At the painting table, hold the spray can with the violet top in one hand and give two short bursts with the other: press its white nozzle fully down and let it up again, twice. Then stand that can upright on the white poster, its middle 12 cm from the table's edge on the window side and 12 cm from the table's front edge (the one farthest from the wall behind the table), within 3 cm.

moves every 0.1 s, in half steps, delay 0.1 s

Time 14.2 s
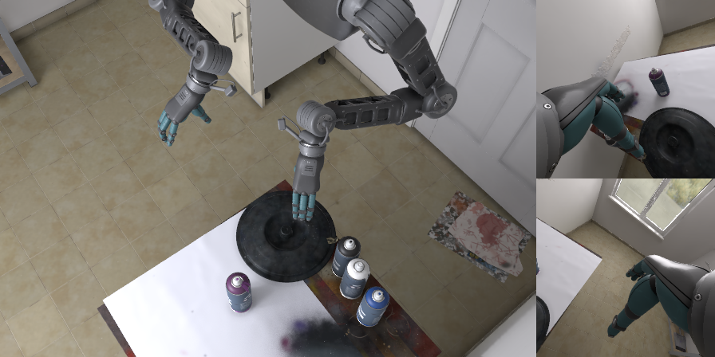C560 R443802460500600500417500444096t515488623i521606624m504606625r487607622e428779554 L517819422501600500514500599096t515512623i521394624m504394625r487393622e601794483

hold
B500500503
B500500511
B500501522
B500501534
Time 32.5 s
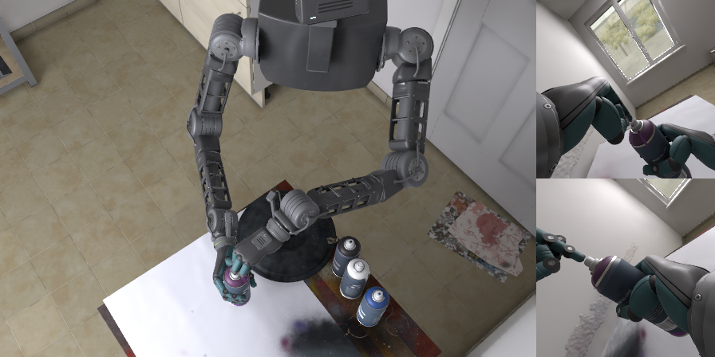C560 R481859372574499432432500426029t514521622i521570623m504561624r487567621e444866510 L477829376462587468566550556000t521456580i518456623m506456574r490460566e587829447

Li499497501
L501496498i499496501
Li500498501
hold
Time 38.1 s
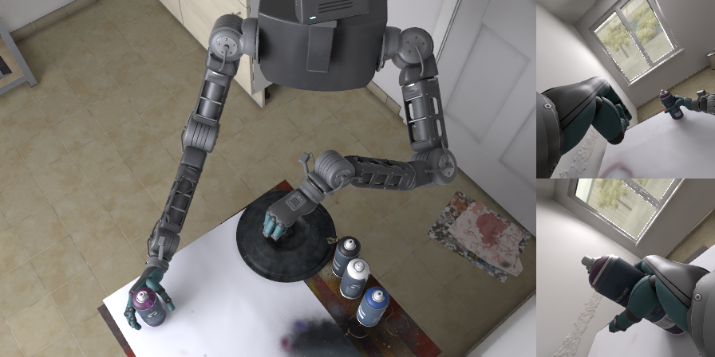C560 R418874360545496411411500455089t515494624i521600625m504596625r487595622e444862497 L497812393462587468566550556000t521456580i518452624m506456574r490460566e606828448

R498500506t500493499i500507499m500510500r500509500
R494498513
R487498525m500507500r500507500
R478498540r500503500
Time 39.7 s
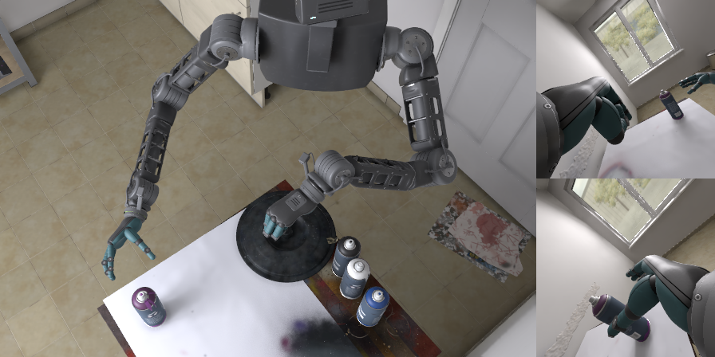C560 R403860390545510411411501455096t515488623i521606624m504606625r487607622e417854532 L497812393462587468566550556000t521456580i518452624m506456574r490460566e606828448

hold
hold
hold
hold
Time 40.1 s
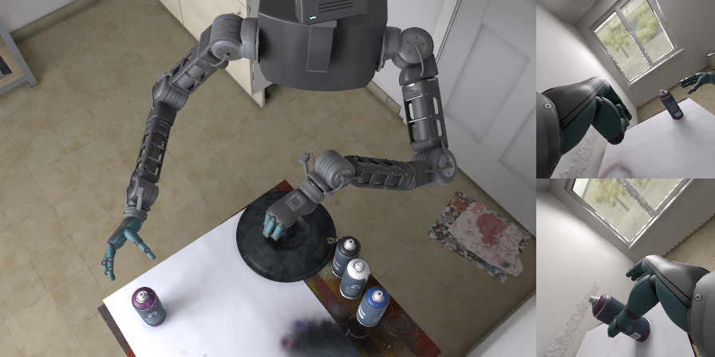C560 R403860390545510411411501455096t515488623i521606624m504606625r487607622e417854532 L497812393462587468566550556000t521456580i518452624m506456574r490460566e606828448

hold
hold
hold
hold
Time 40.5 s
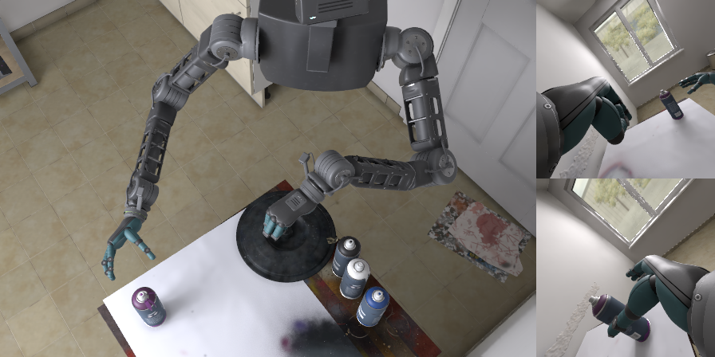C560 R403860390545510411411501455096t515488623i521606624m504606625r487607622e417854532 L497812393462587468566550556000t521456580i518452624m506456574r490460566e606828448

done
